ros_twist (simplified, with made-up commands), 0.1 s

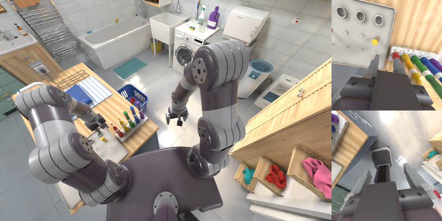R 318 -145 271, 0 0 -100, 0 -100 0, 94. L 402 334 180, -1 -1 -100, 59 -81 0, 42. Base. Camera 10 -14 890, 53 -11 -84, -21 -98 0

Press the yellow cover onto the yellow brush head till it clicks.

right_twist: {linear: {x: 0.000, y: 0.000, z: 0.000}, angular: {x: 0.00, y: 0.00, z: 0.00}}
right_gripper: {position: 0.094}
left_twist: {linear: {x: -0.044, y: 0.125, z: -0.187}, angular: {x: 0.00, y: 0.00, z: 0.00}}
left_gripper: {position: 0.042}
cmd_vel: {linear: {x: 0.000, y: 0.000}, angular: {z: 0.00}}
